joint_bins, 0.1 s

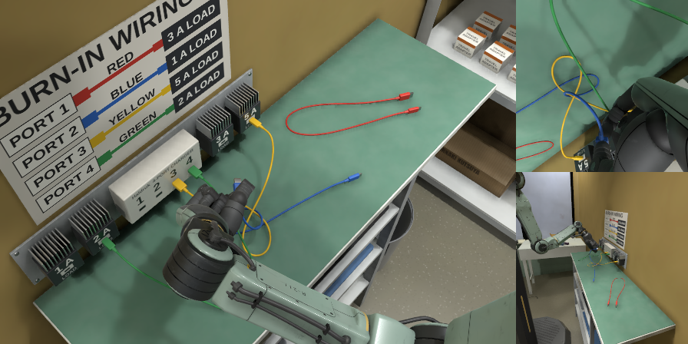R joints 29 9 107 -48 -94 -75, 362 -403 139, -61 -78 -17, 52 -23 -82, 0, tips 23 45 128, 26 67 130, 8 54 74, -13 52 66. Torso joints 710. Base. Camera 443 101 928, -12 -55 -82, -98 21 0

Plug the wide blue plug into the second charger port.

123 129 125 128 128 118 0 128 130 127 128 126 127 128 128 128 128 128 128 128 128 128 128
